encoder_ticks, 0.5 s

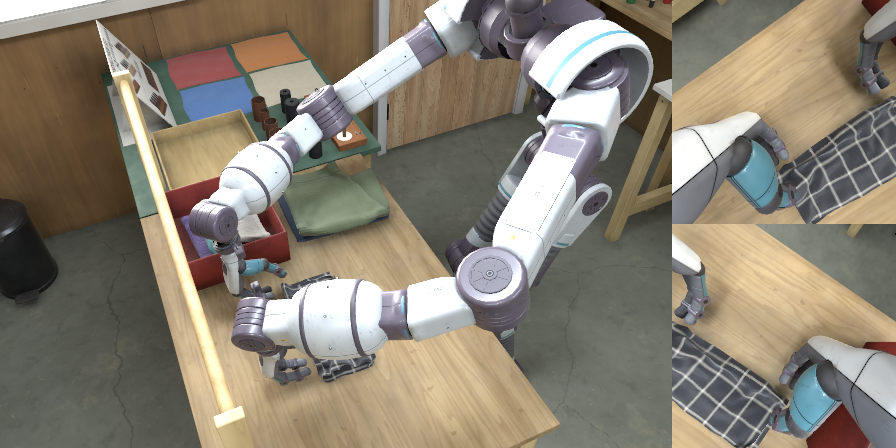R joints 80 9 -62 56 64 -99 37, 729 39 68, -78 0 -63, 62 9 -78, 45, tips 21 26 153, 30 91 155, 6 91 155. L joints 90 39 -86 66 89 -87 27, 713 275 68, -79 -6 -62, -62 4 79, 44, tips 21 -26 153, 30 -90 155, 6 -90 155. Torso joints 495. Base. Camera 868 1005 1221, -22 -67 -71, -94 35 -4
2961,2145,1341,2684,2778,925,2466,45,21,26,153,30,91,155,6,91,155,3072,2490,1075,2803,3057,1060,2360,44,21,-26,153,30,-90,155,6,-90,155,495,0,0,2048

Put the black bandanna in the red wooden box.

2963,2183,1322,2819,2740,970,2376,52,21,22,153,30,94,155,6,94,155,3084,2582,1069,3012,2992,1145,2312,52,21,-22,153,30,-94,155,6,-94,155,494,0,0,2048
